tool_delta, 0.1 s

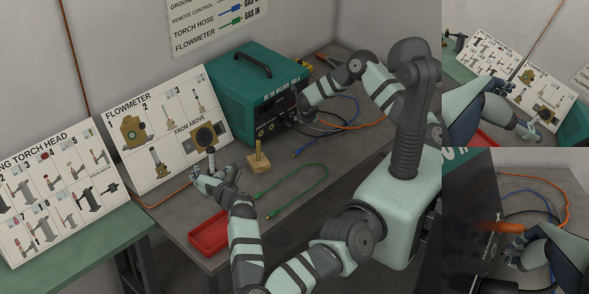R 212 1260 1636, -52 69 50, 84 32 43, 4, tips 7 27 104, 16 50 107, 6 38 53, -8 37 47. L -77 1027 1129, 15 23 96, 98 -13 -12, 81, tips 13 10 103, 18 -89 104, 3 -89 105, -11 -90 102. Base. Camera 1322, -4 65 76, 100 6 0

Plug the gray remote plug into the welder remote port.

R483505484505498492496t506511497i500487496m500500500r500500500 L500501499500500500500 B500500500
